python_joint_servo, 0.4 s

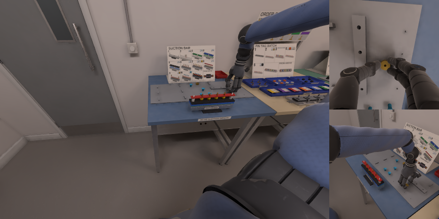R joints -7 125 -15 95 -63 32 -58, 555 -820 24, 0 0 -100, -93 37 0, 15, tips 0 -20 176, 15 17 178, -15 19 178. Torso joints 459. Base. Camera 129 -49 428, 69 -36 -63, -47 -88 0
arm.servo_j([-0.130, 2.184, -0.258, 1.655, -1.107, 0.562, -1.008])
arm.gripper.move(0.015)
arm.move_thumb(0.000, -0.020, 0.176)
arm.move_index(0.015, 0.017, 0.178)
arm.move_middle(-0.015, 0.019, 0.178)
torso.move(0.459)
base.move(0.000, 0.000, 0.000)

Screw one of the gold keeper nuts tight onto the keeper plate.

arm.servo_j([-0.064, 2.250, -0.307, 1.725, -1.081, 0.603, -1.266])
arm.gripper.move(0.000)
arm.move_thumb(0.000, -0.012, 0.174)
arm.move_index(0.015, 0.012, 0.177)
arm.move_middle(-0.015, 0.013, 0.176)
